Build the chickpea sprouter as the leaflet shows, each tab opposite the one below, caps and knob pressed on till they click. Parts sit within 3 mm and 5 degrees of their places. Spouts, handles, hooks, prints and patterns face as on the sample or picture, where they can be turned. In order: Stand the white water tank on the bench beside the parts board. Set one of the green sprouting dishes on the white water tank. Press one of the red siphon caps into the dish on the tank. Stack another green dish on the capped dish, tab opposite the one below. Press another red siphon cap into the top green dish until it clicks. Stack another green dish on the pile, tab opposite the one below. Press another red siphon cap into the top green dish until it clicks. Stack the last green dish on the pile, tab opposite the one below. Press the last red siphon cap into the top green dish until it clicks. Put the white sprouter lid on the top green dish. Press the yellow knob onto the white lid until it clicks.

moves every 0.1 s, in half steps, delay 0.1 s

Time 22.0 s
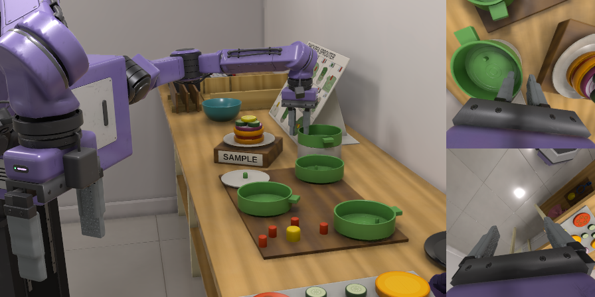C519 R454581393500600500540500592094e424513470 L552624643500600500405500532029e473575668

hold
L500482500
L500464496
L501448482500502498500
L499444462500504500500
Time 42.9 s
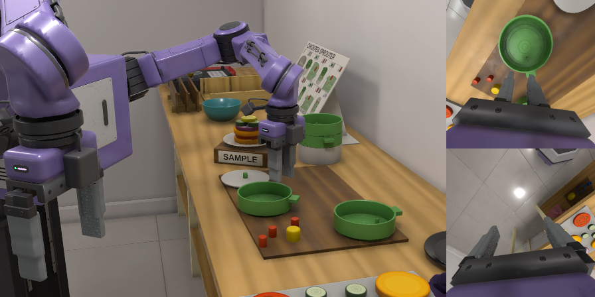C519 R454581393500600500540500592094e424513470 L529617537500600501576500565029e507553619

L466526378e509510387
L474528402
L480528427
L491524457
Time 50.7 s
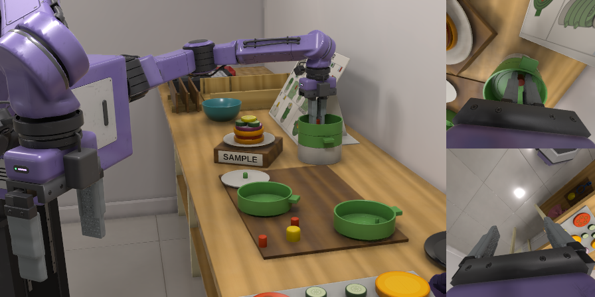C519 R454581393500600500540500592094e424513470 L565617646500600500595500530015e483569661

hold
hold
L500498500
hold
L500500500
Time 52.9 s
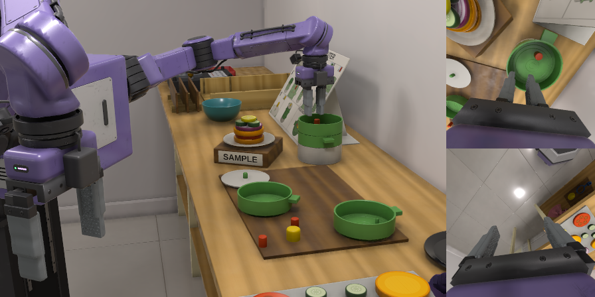C519 R454581393500600500540500592094e424513470 L559607627501600500595499530025e484566661

L455526363500504502500
L455526361498504502500
L455526363498504502500
L453526361498504500500
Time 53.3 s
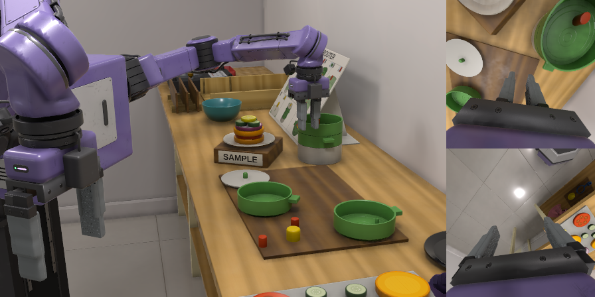C519 R454581393500600500540500592094e424513470 L553610608500600501596500528025e486566658

L453528363498504500500
L453528361498504500500
L455528363e547484440
L455528363500504500500e551488432
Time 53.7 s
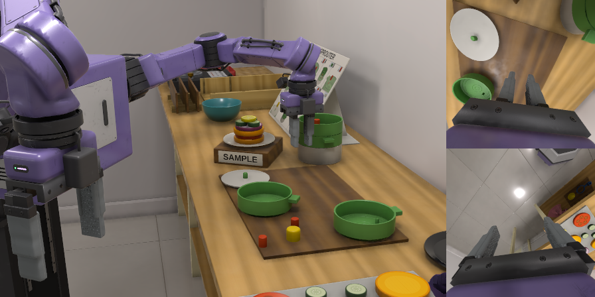C519 R454581393500600500540500592094e424513470 L545615583500600500597500526025e494562649

L457528365e550490426
L458530371498504500500e548494422
L463532387
L471534410498502500500
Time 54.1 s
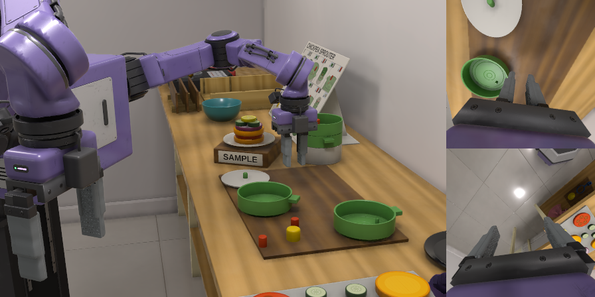C519 R454581393500600500540500592094e424513470 L538620562500600500597500524025e502561637

L479530439
L489522467
L495514486
hold
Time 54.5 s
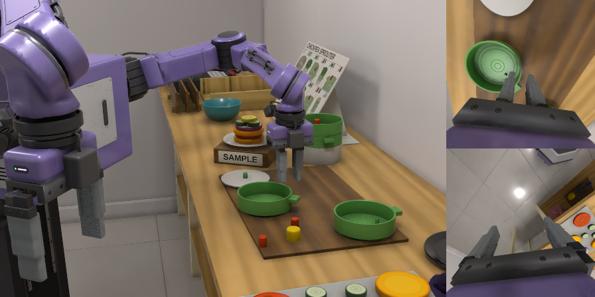C519 R454581393500600500540500592094e424513470 L535624554500600500597500524025e505561631

hold
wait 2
L500508500
L500520500
L500534502
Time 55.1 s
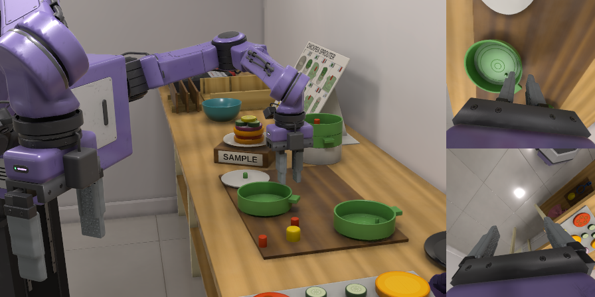C519 R454581393500600500540500592094e424513470 L535625554500600500597500524025e505561631

L500540502
L500538500
L500532500
L500520500
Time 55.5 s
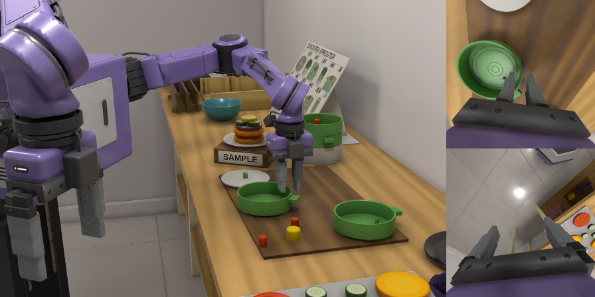C519 R454581393500600500540500592094e424513470 L535631554500600500597500524025e505563631

hold
hold
L500500500500500500475
hold
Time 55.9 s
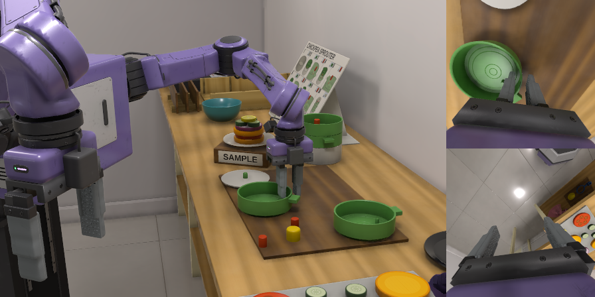C519 R454581393500600500540500592094e424513470 L535633554500600500597500524025e505564631

hold
hold
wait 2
L500482500
L502462506500502500500e495494510
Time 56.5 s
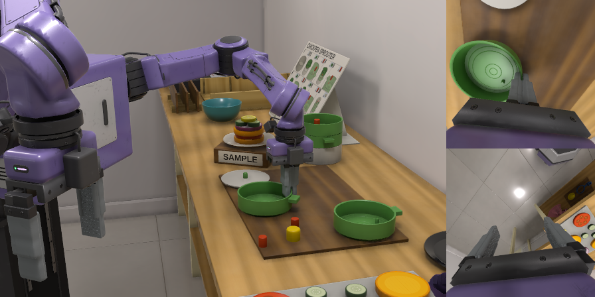C519 R454581393500600500540500592094e424513470 L535633554500600500597500524004e505564631

L514436525500506500500
L528420550500512500500
L545416581500520500500
L556422600500532500500
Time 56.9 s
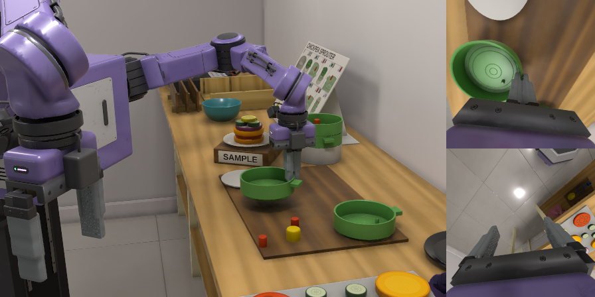C519 R454581392500600500540500592094e424513470 L538623558500600500598500520004e504562634

L563432615500540500500e468504557
L568438621500548500500
L570442623502550500500
L570442623502552500500
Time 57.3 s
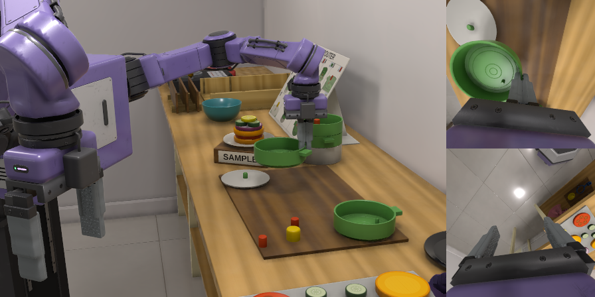C519 R454581393500600500540500592094e424513470 L550611579500600499600500494004e497562645

L570444623502552500500
L570448625500552500500
L572452627500552500500e493506511
L574458629502552500500
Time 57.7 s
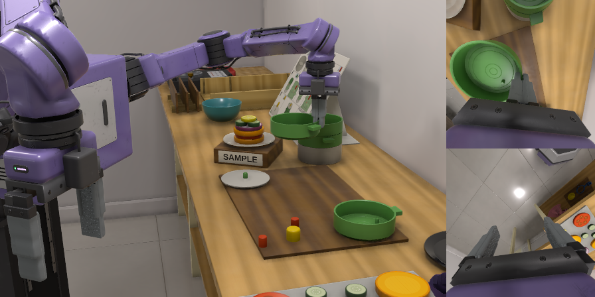C519 R454581393500600500540500592094e424513470 L561602599500600499594500465004e495561649

L572470629502552500500
L572482627502550500500
L563498613502542500500
L554510596502534500500
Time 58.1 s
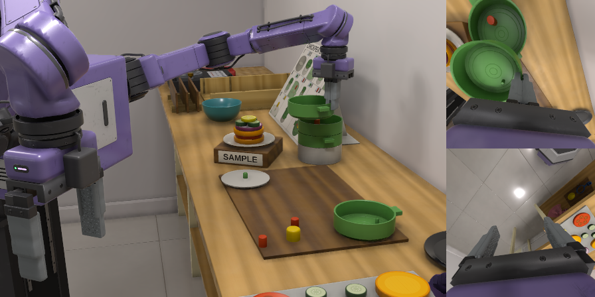C519 R454581393500600500540500592094e424513470 L573598619499600499580500441004e496562647

L537518567502522498500
L523522540
L512516519
L505508508500502500500
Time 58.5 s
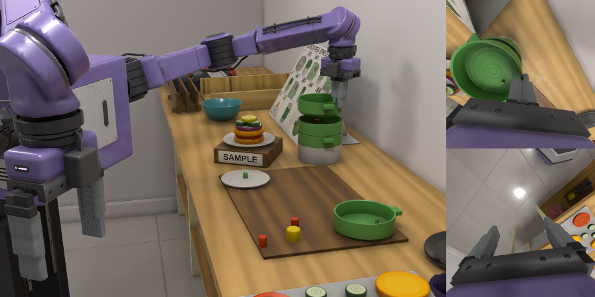C519 R454581393500600500540500592094e424513470 L578601628500600500574500433004e497563646

hold
hold
L500500498
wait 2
L498512500
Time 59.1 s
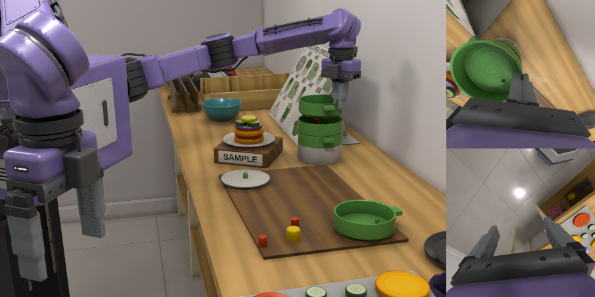C519 R454581393500600500540500592094e424513470 L578601628500600500574500433004e497563646

L498524500
L496532500
L498530500
hold
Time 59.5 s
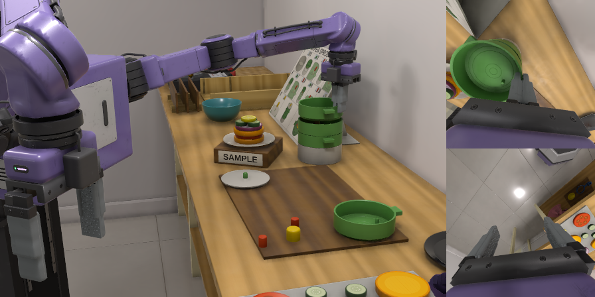C519 R454581393500600500540500592094e424513470 L578605628500600500574500433004e497564646

L500510500500500500525
hold
hold
hold
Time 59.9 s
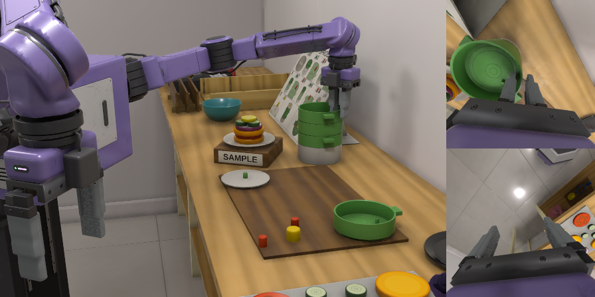C519 R454581393500600500540500592094e424513470 L578607628500600500574500433029e497565647

hold
hold
L498484500e504500498
L498466496e502496496
L493452485
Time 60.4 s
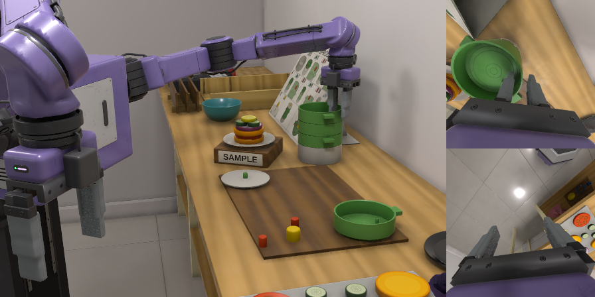C519 R454581393500600500540500592094e424513470 L577605628500600500574500433029e497565647

L485450465
L473464434
L460484405
L452504381
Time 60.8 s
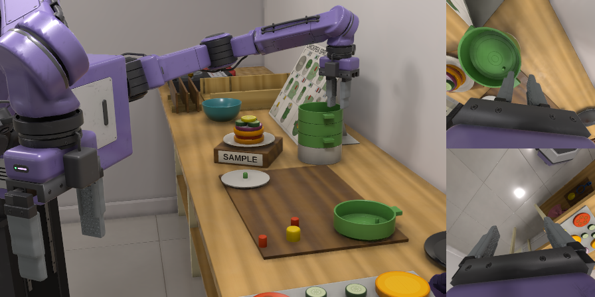C519 R454581393500600500540500592094e424513470 L574599620500600500574500433029e496562647

L448518370e504502496
L445528366e509506489
L443532364e513506483
L443534364e518502474
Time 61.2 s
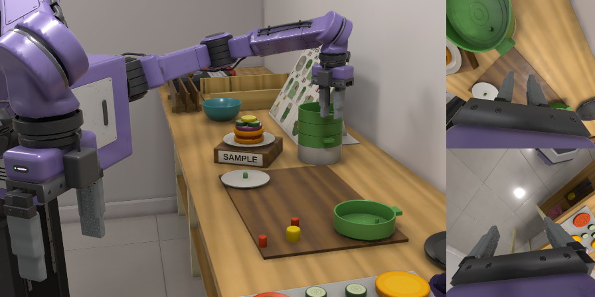C519 R454581393500600500540500592094e424513470 L566602599501600500574500433029e497563645

L443534364e523498464
L445534364e527496456
L445532366e528494450
L445532366e531498441
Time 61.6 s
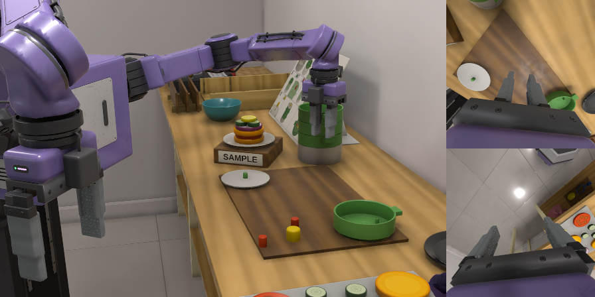C519 R454581393500600500540500592094e424513470 L557608577500600500574500433029e501562639

L445532366e531498435
L443534364e532498425
L445534366e530498419
L445534366e527500414
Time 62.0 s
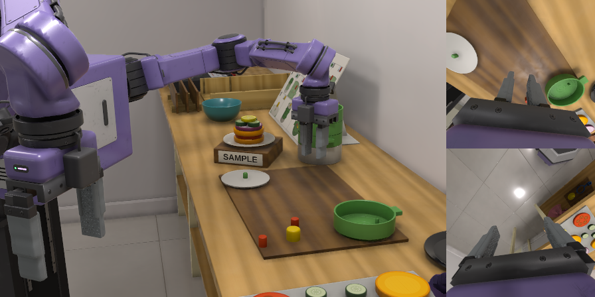C519 R454581393500600500540500592094e424513470 L548613555500600500574500433029e506562628

L445532366e525500406
L446534370e520506404
L450536378e515506407
L458538401e510512421
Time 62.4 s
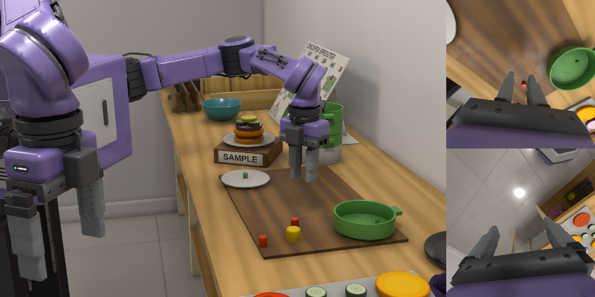C519 R454581393500600500540500592094e424513470 L539619533500600500574500433029e510562612

L470536426e505512439
L482528455e503514464
L492520479
hold
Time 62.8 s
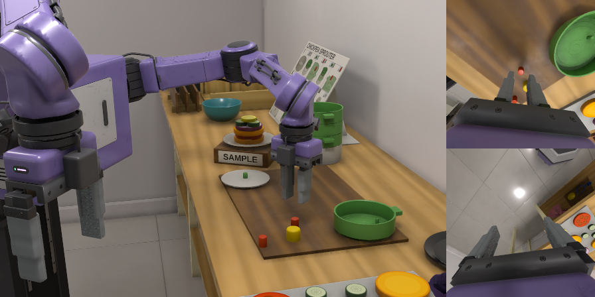C519 R454581392500600500540500592094e424513470 L535624523500600500574500433029e511564604

hold
hold
L498500500
hold
hold
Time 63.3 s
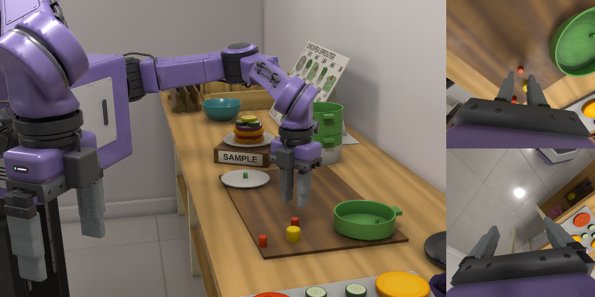C519 R454581393500600500540500592094e424513470 L535625523500600500574500433029e511565604

L500514500
L500528500
L500548500
L500560500
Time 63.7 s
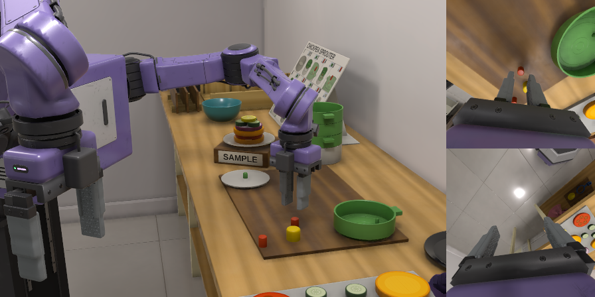C519 R454581393500600500540500592094e424513470 L535628523500600500574500433029e511566603

L500558500e502530498
L500546500e502530498
L500528500e502520496
hold
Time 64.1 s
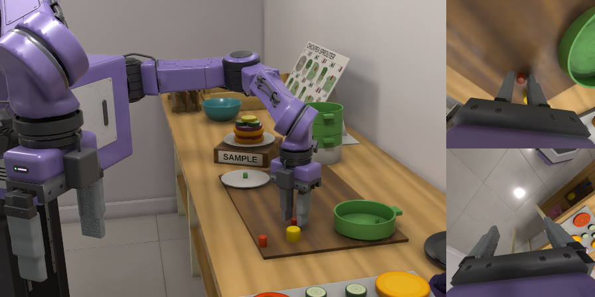C519 R454581393500600500540500592094e424513470 L535636523500600500574500433029e511570603

hold
L500500500500500500471
hold
hold
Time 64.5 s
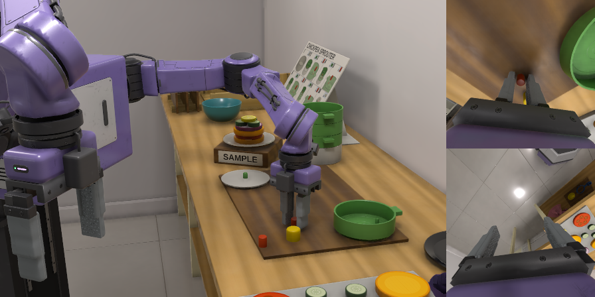C519 R454581393500600500540500592094e424513470 L535637523500600500574500433016e511571603

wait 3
L500482502
L500464506
L506442526
L514432549
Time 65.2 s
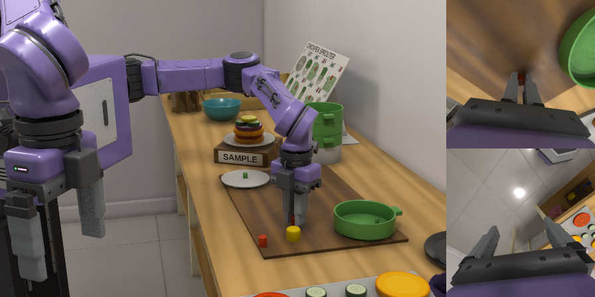C519 R454581393500600500540500592094e424513470 L535634524500600500574500433016e511568604

L525430582e492472575
L533436608e487478591
L538446625e482490602
L541454631
